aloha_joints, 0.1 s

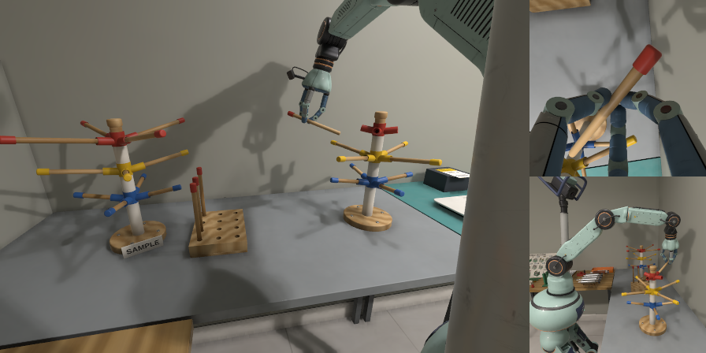R joints 1 38 54 16 77 35, 636 57 325, 7 26 -96, 79 -61 -10, 10, tips 0 -17 148, 8 7 147, -9 6 148. Torso joints 285. Base. Camera -135 335 401, 93 -16 -33, -18 -98 -2
[0.012, 0.667, 0.945, 0.271, 1.339, 0.603, 0.07, 0.000, -0.017, 0.148, 0.008, 0.007, 0.147, -0.009, 0.006, 0.148, 0.285, 0.000, 0.000, 0.000]

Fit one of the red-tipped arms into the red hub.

[0.014, 0.636, 0.949, 0.126, 1.329, 0.728, 0.00, 0.000, -0.008, 0.145, 0.007, 0.001, 0.146, -0.009, 0.001, 0.146, 0.285, 0.000, 0.000, 0.000]
